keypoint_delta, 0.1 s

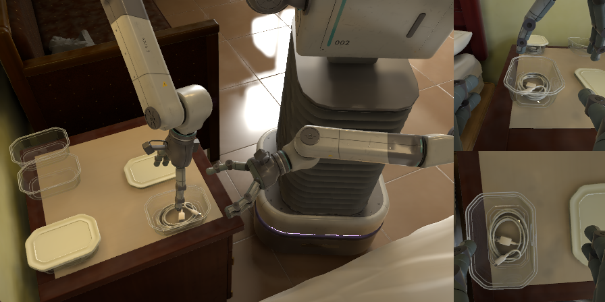R -136 779 621, -26 96 -11, -38 0 93, 126, tips 0 -73 145, 12 72 147, -12 72 147. L -10 800 612, -91 22 -36, -37 0 93, 118, tips 0 68 146, 12 -67 146, -12 -67 146. Camera 1424, 0 73 68, 100 -1 0

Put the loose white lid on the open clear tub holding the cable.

R471500545512502502510505501i500499500m500500500 L500500500499500501499500501t500500500i500500500m500500500
